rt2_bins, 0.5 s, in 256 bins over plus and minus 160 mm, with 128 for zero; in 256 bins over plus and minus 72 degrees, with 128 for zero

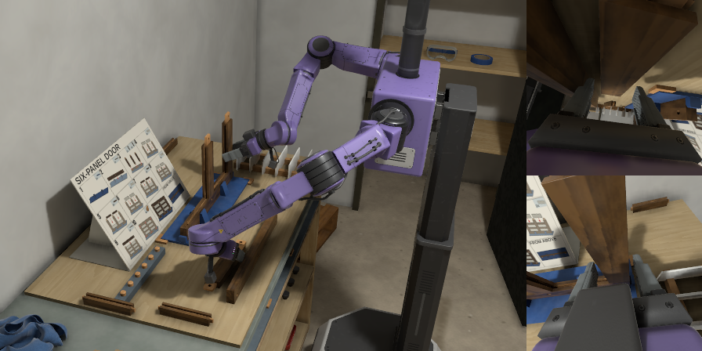R 591 24 984, 87 0 -49, 0 -100 0, 60. L 446 447 896, -5 -71 -71, 100 -7 0, 64. Base. Camera -12 1736 1924, 24 -84 -49, -96 -29 3

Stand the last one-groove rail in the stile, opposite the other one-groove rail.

0 89 112 182 128 128 128 91 128 128 123 128 128 128 172 128 128 128
